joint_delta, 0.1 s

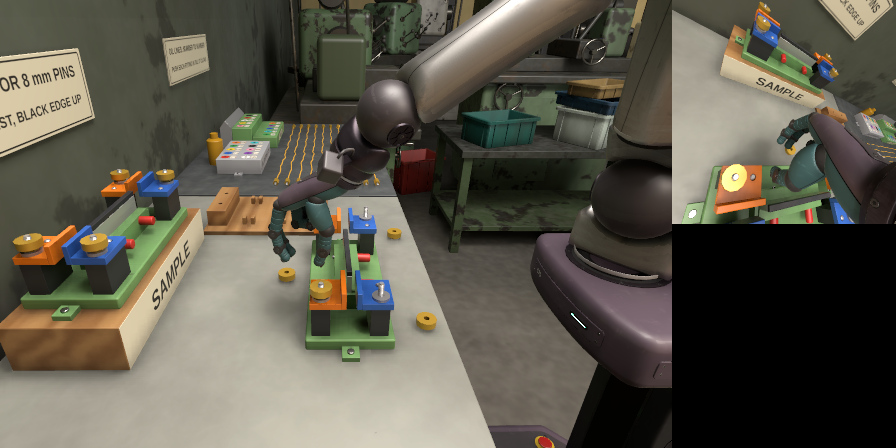R joints -37 18 -35 112 -22 22 51, 535 9 103, -1 0 -100, 90 -44 -1, 36, tips 15 22 124, 24 72 126, 6 73 125, -10 40 66, -22 39 60. Torso joints 625. Base. Camera 502 531 408, -3 -90 -44, -100 2 1

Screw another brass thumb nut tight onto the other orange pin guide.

R732479688510650423161501t500500500i500500500m500501500r500500500l500500500 B500500500
